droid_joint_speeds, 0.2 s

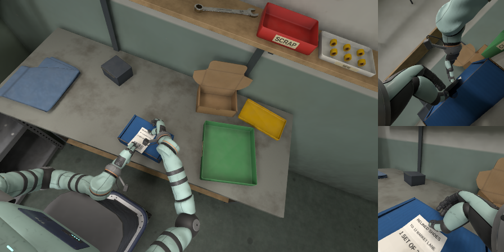R joints 51 29 -39 93 64 -58 64, 557 13 934, -4 60 -80, 96 25 15, 24, tips 15 20 104, 18 58 105, 4 53 103. L joints 22 10 -57 121 -29 -95 88, 429 11 941, 74 4 -67, -67 -3 -74, 8, tips 11 -30 103, 14 -48 104, 4 -51 104. Torso joints 249. Base. Camera 277 -215 1757, 42 9 -90, 49 -86 15

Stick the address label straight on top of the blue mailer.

[0.00, 0.00, 0.00, -0.01, 0.00, 0.01, -0.01, 0.60, -0.005, 0.001, 0.003, 0.000, 0.000, 0.000, -0.003, 0.014, 0.005, -0.05, 0.13, 0.12, 0.10, 0.53, 0.22, -0.27, 0.91, 0.002, 0.002, 0.003, 0.005, -0.006, 0.002, 0.000, -0.006, 0.003, 0.000, 0.000, 0.000, 0.00]
